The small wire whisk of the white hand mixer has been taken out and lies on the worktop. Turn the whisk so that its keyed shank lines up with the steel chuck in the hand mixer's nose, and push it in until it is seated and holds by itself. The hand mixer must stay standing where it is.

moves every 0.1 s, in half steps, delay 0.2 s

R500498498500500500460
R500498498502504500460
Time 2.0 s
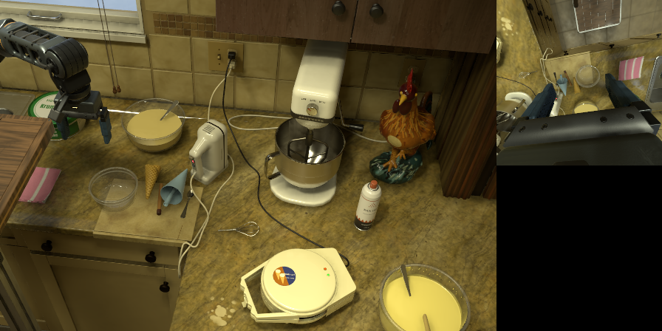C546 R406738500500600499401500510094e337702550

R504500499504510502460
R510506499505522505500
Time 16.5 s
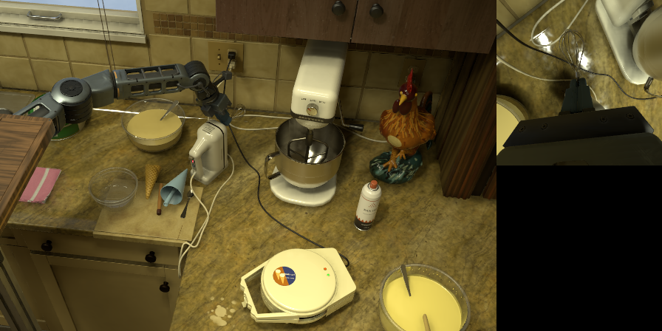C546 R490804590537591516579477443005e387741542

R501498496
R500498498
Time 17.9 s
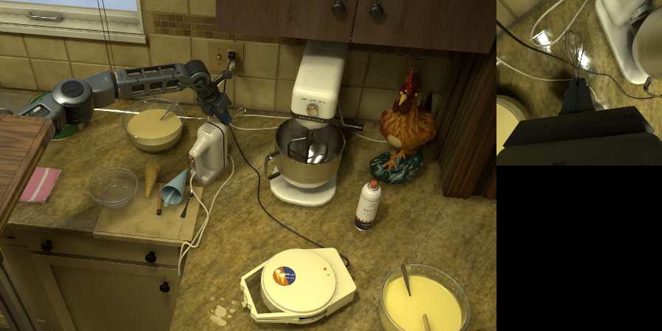C546 R490804590537592515579477443005e388741541

hold
hold
hold
R498496498500500500528
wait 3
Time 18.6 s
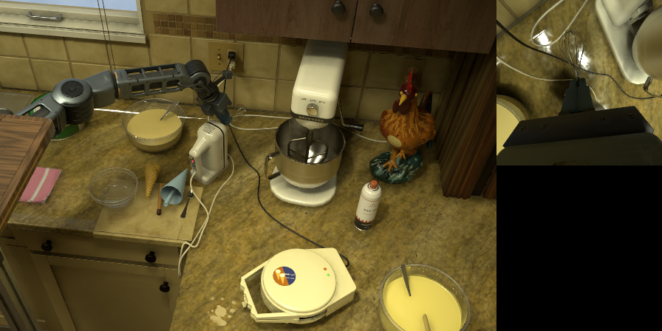C546 R490804590537592515579477443005e388741541

hold
hold
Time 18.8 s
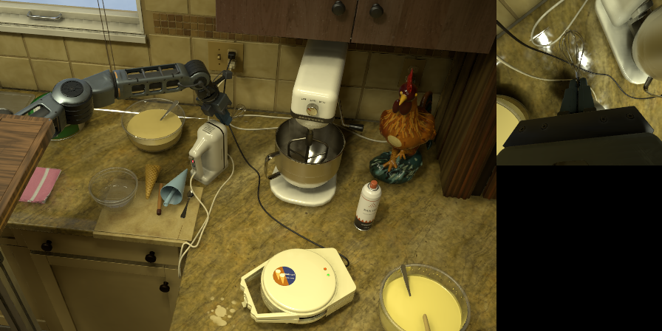C546 R490804590537592515579477443012e388741541

hold
hold
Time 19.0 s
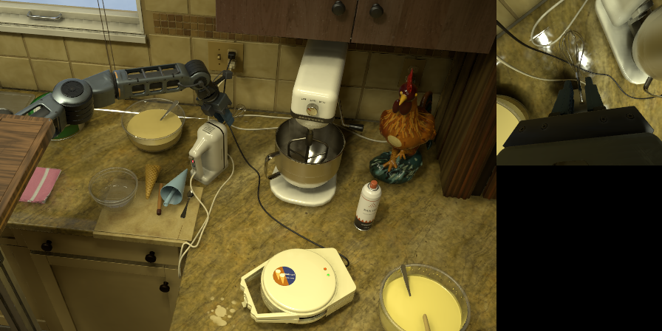C546 R490804590537592515579477443030e388741541

R498494498
R496488498
R494476499
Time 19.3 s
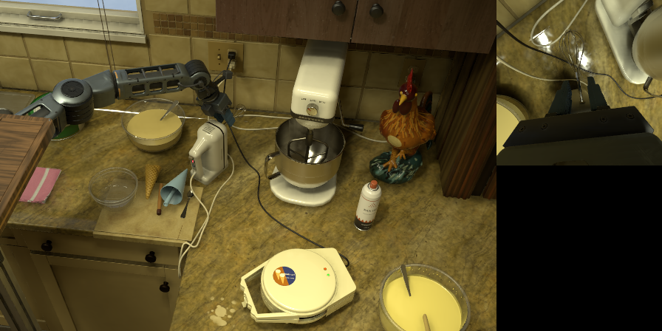C546 R490804590537592515579477443033e388741541

R488460500
R482446500
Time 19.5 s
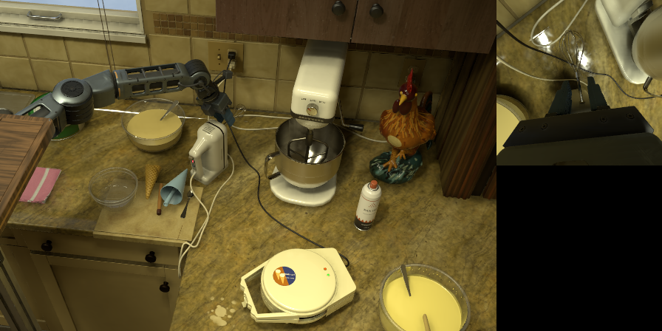C546 R490804590537592515579477443033e388741541

R479436507
R482434514
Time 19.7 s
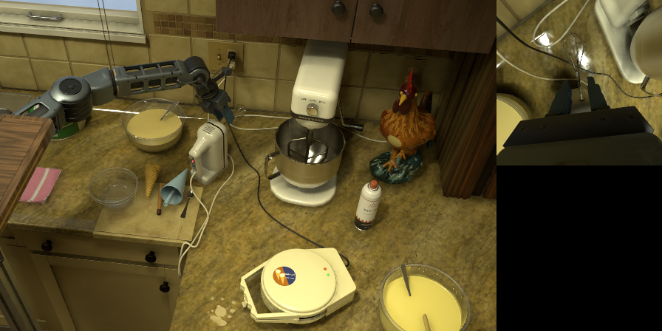C546 R489800590537592515579477443033e386739542

R486448514
R491464511
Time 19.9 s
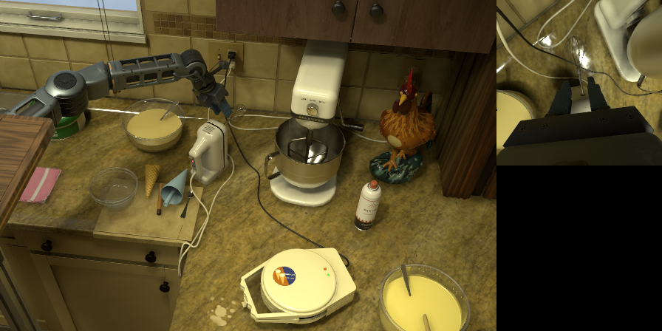C546 R487794591537592515579477443033e384736543

R494482503
R498492500
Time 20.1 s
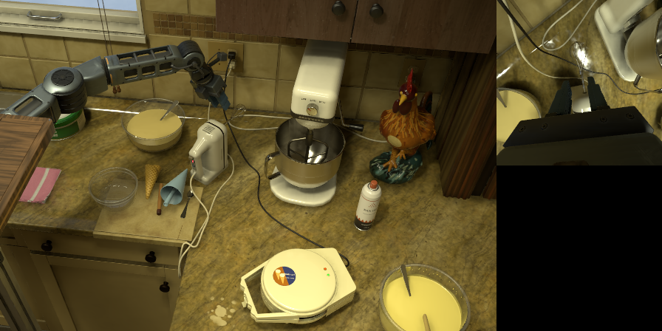C546 R486788593537592515579477443033e384733543

hold
R498496498
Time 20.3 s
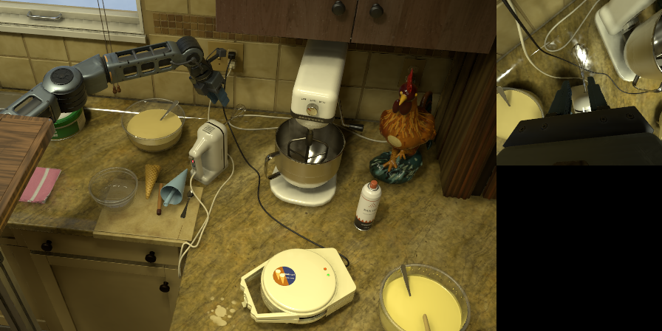C546 R485786594537592515579477443033e384733543

hold
hold
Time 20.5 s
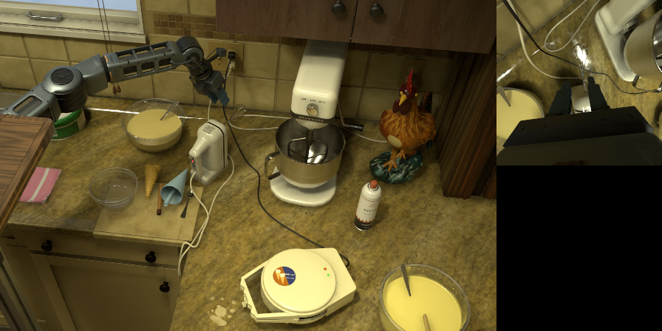C546 R486786594537592515579477443033e384733543

hold
hold
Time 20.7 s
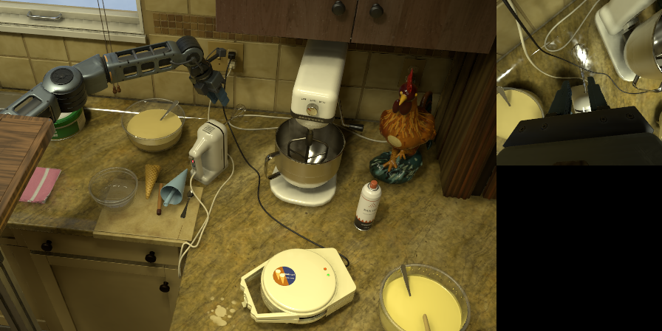C546 R485786594537592515579477443033e384733543

hold
hold
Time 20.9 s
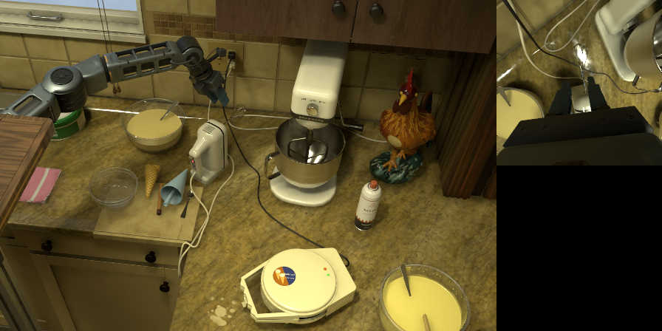C546 R485786594537592515579477443033e384733543

hold
hold
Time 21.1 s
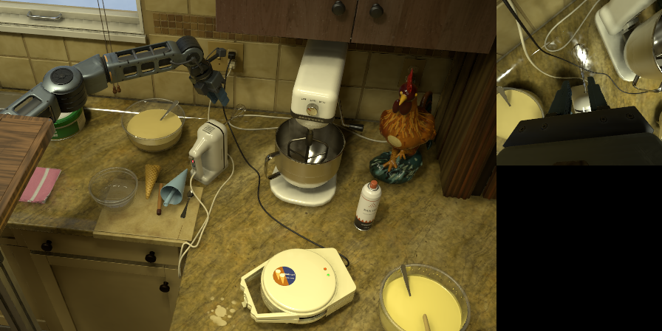C546 R485786594537592515579477443033e384733543

hold
hold
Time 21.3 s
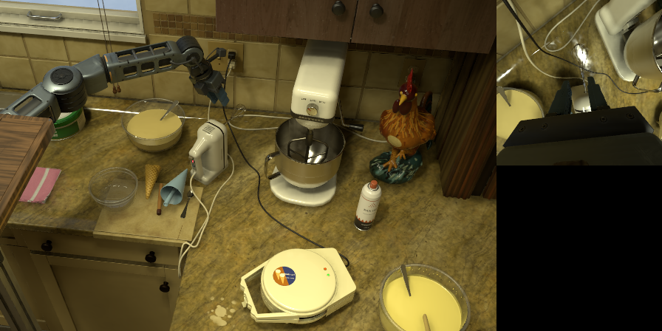C546 R485786594537592515579477443033e384733543

done
